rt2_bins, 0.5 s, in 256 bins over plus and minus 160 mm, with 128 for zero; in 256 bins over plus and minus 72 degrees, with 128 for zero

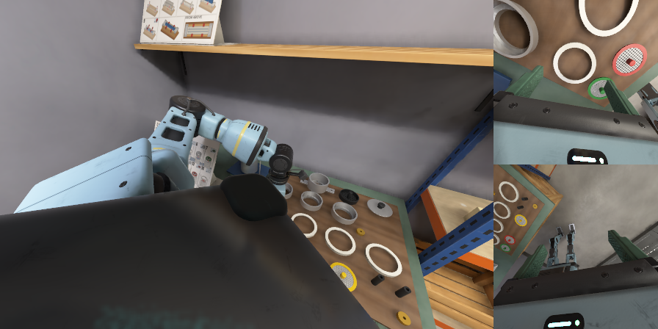R 431 -259 483, 0 -1 -100, 0 -100 1, 110. L 361 399 93, 0 -1 -100, -57 -82 1, 110. Base. Head 64 38. Camera 85 77 598, 34 71 -62, 90 -44 0

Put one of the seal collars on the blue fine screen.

0 128 128 128 128 128 128 0 128 130 79 128 128 128 1 128 128 128 128 128
